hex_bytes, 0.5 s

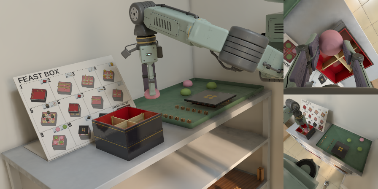R 5 273 1021, 1 100 1, 9 1 -100, 44. Base. Camera 458, -3 28 96, 100 10 0

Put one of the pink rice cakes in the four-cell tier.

410B9A8C37EA7F88C7A2C800800800
